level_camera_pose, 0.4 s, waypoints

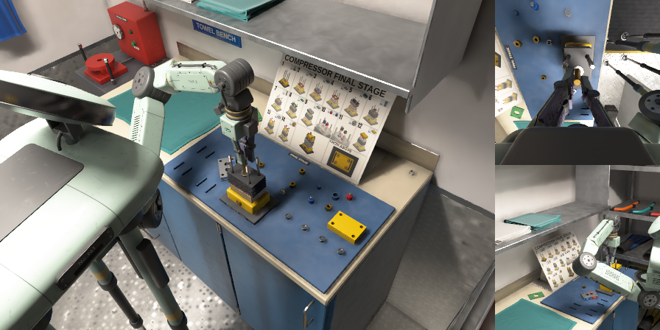R -69 706 751, 0 100 0, -69 0 -72, 12. Base. Camera 912, -6 70 71, 100 9 0
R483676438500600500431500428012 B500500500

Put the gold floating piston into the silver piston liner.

R483678438500600500431500428007
